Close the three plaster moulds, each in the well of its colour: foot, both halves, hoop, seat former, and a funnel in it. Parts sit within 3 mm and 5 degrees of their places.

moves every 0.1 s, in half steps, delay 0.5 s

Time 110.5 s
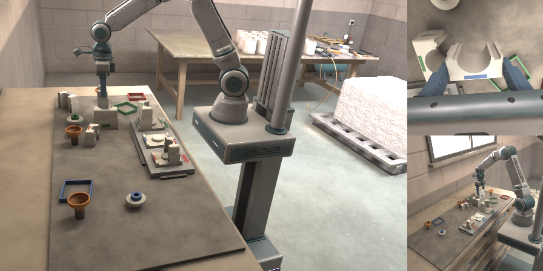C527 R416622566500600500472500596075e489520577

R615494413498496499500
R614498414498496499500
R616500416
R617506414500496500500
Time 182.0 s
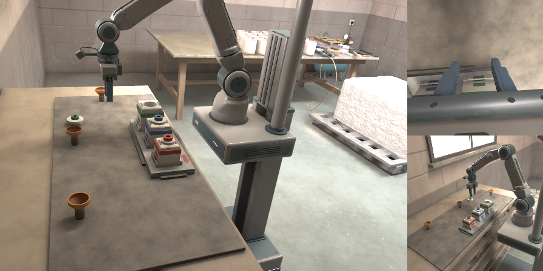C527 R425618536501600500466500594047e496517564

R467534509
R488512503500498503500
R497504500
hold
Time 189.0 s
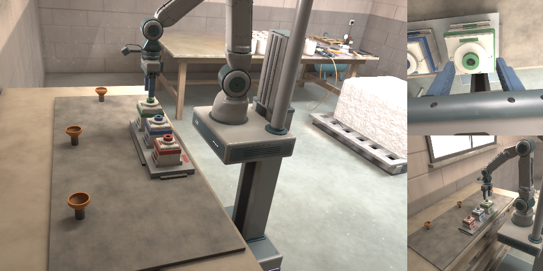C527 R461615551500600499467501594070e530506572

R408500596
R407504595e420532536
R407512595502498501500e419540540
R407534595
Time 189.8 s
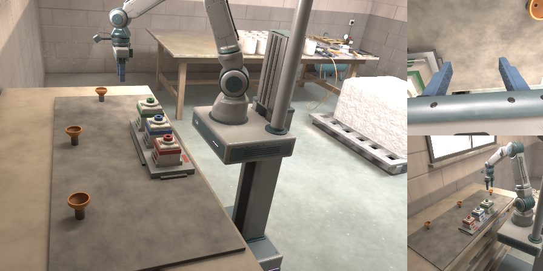C527 R426615586501600499467501594070e502514579

R477536523
R489512507
hold
hold
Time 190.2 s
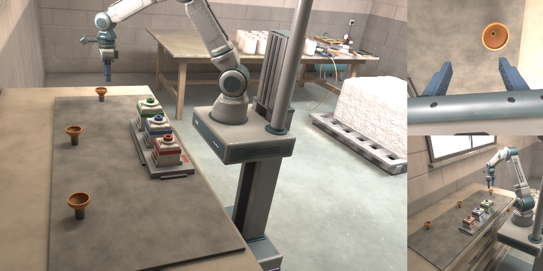C527 R406626606501600500466501594070e480529590

R501500498
hold
hold
R498510496
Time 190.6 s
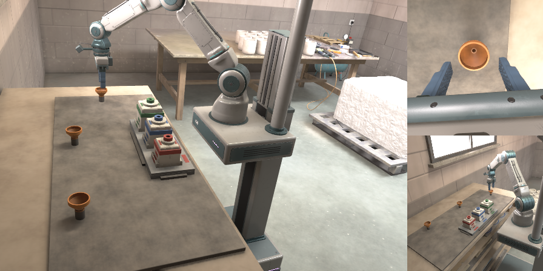C527 R402633611500600500466500594070e476533592

R497522495
R498536496
R498540499
R500530500
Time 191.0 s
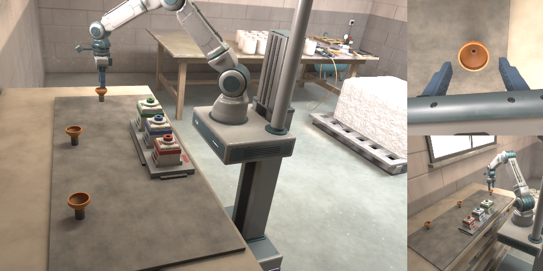C527 R402633611500600500466500594070e476533592

R500518500
hold
hold
hold
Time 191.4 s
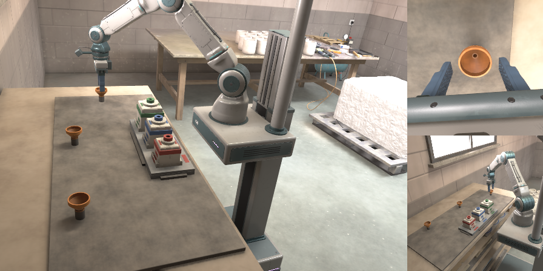C527 R401638610500600500466500594070e475534592

R500498500500498500478
hold
R500500500500500500500
hold
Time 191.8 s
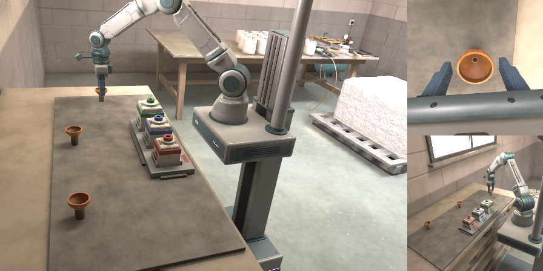C527 R401641610500600500466500594070e473536592

hold
hold
R500488500
R501472498
R502444497
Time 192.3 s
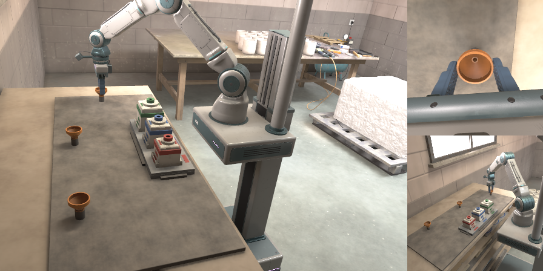C527 R401641610500600500465500594051e473536592

R509420492
R526402474
R549400452
R571400426
R588404412
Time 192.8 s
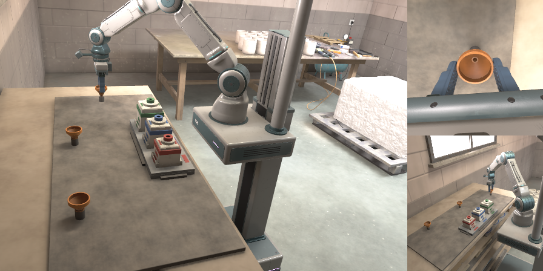C527 R401638610500600500465500594051e474535592

R598420402
R601444402498502499500
R600470400
R600490400
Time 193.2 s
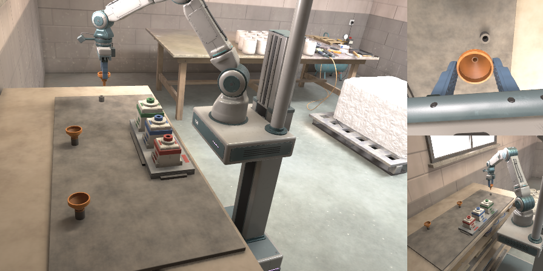C527 R410616602500600500465500594051e488522586

R601500399
R600500400
R599500402
R594500404
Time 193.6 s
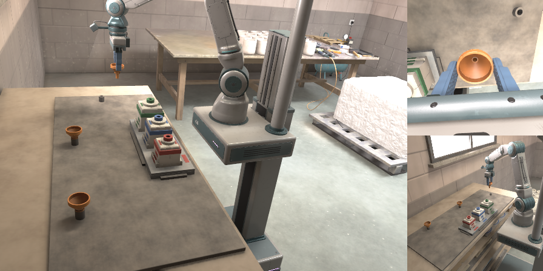C527 R427605585499600500466500594051e505513579

R582506417500500497500
R565510434
R538512462
R518510481
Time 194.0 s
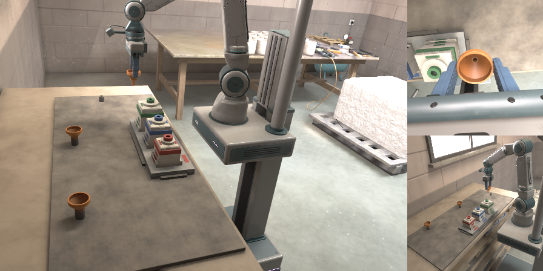C527 R447604565500600500466500594051e523507574

R504508495
hold
hold
hold
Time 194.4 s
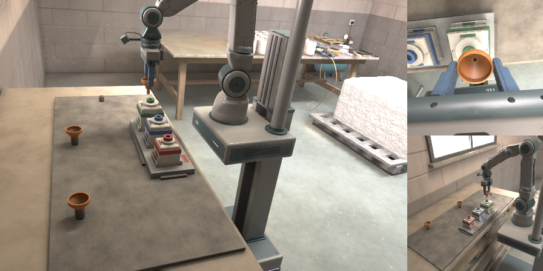C527 R463606549500600501466500594051e537506572

R502504501
R503510502
R503516502
R500518500
R500518500
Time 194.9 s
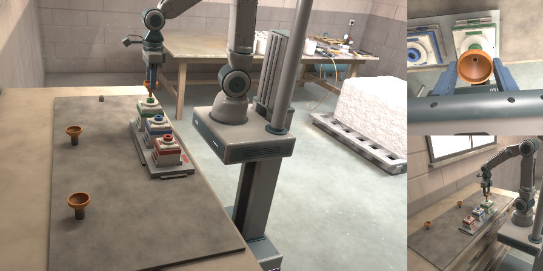C527 R464607548501600500466500594051e536506572

R500520500
R500520500
R500520500
R500516500
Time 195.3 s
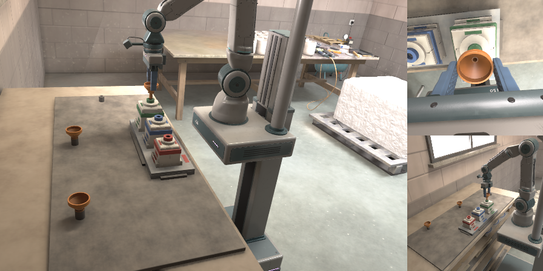C527 R464609549501600500466500594051e535506572

R500510500
R500504500
hold
hold
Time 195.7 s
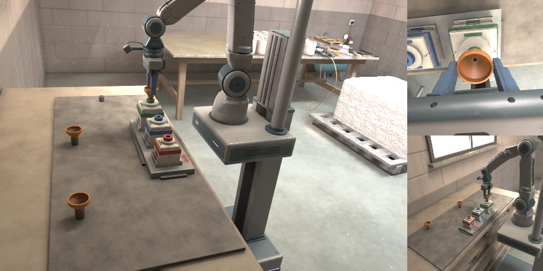C527 R464613549501600500466500594051e533506572

R500504500500500500513
hold
hold
hold
hold
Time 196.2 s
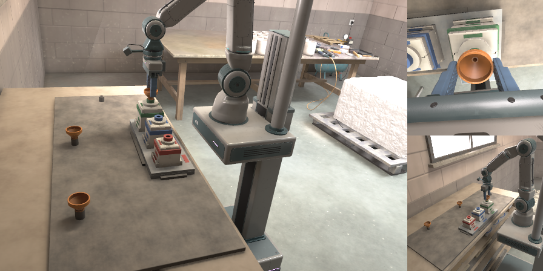C527 R464614549501600500466500594051e532506572

hold
R500486500
R496472499500500500506
R486458492
R471456482
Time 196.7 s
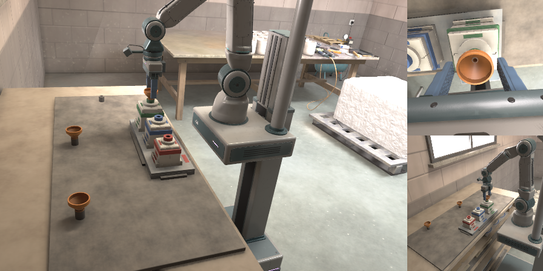C527 R464615549501600500466500594064e532506572

R442468461
R415488443
R394502431
R385508426499500502500
R385522423
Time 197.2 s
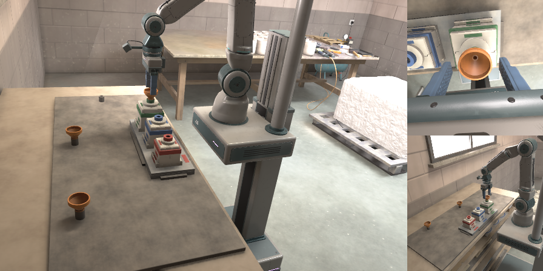C527 R462609548501600500466500594070e533506572

R383544422e372554465
R383572422e367570458
R383590425e369586452
R395596429499498502500
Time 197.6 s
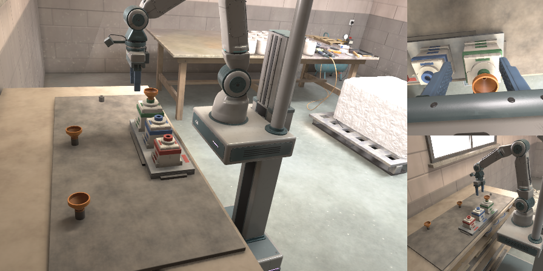C527 R448606538501600501466500594070e519508569

R411590439
R440566460
R467540481500500503500
R487516494
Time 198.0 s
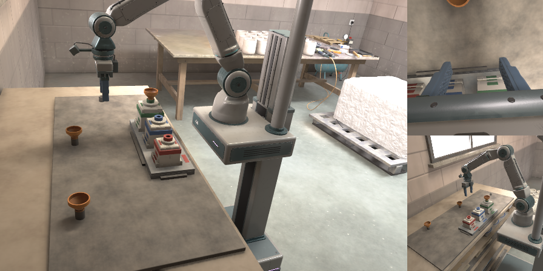C527 R422616521501600500466500594070e487523559

hold
hold
hold
hold
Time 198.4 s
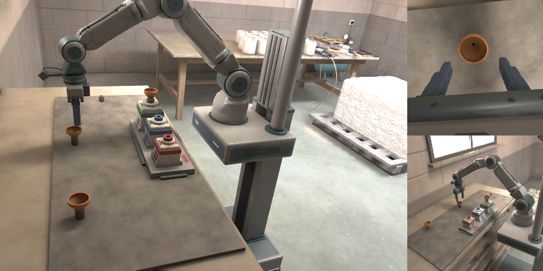C527 R407631511501600500465500594070e474536552

R501510498
R501522498
R500534500
R499536502
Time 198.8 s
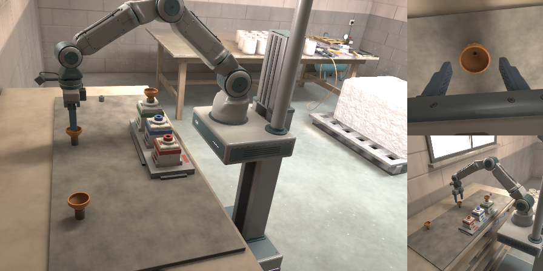C527 R405633510500600500465500594070e473538551

R502528501
R500516500
R500506500
hold
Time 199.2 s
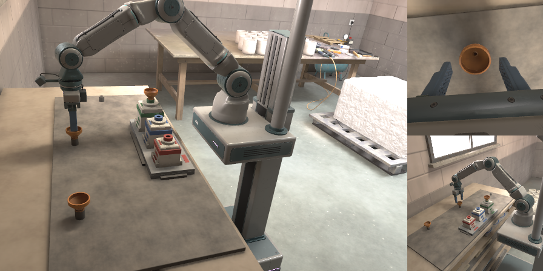C527 R405636510500600500465500594070e472539551

hold
R500500500500500500477
hold
hold
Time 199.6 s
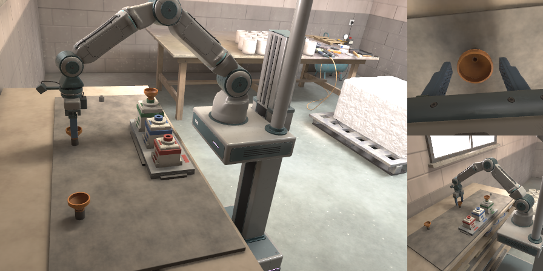C527 R405641510500600500465500594070e471540550

hold
hold
hold
R500488500
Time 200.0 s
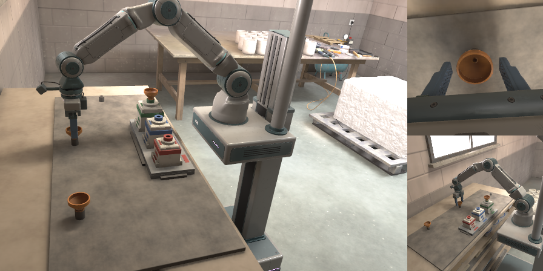C527 R405641510500600500465500594053e471541550

R502474501
R503446500
R510422500
R533406503
R561402507
R594404511
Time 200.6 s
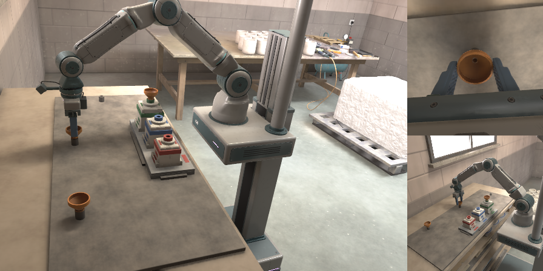C527 R405640510500600500465500594051e471540550

R618408512
R632430513
R637454514
R637480514500500497500
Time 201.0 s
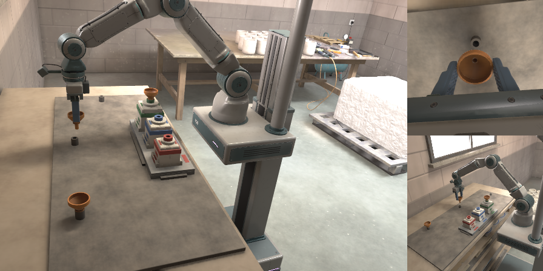C527 R411622510500600500465500594051e480530553

R635494513
R635500513
R630502514
R611506512
